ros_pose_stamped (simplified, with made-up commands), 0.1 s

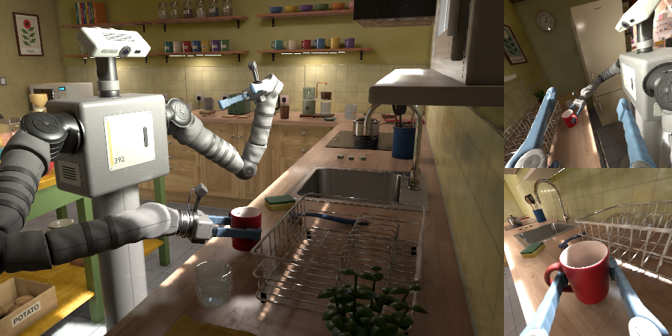R 520 11 70, 49 83 -26, 86 -50 0, 75. L 278 310 379, 10 -99 -7, -91 -6 -41, 124. Camera 1104 -815 492, -55 80 -25, 83 56 -1
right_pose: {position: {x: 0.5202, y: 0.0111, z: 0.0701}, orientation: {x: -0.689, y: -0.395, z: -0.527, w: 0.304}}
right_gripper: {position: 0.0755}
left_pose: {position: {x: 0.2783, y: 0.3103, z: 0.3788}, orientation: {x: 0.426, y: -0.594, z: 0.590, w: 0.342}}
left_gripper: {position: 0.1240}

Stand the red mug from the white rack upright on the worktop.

right_pose: {position: {x: 0.5202, y: 0.0111, z: 0.0561}, orientation: {x: -0.688, y: -0.394, z: -0.528, w: 0.304}}
right_gripper: {position: 0.0656}
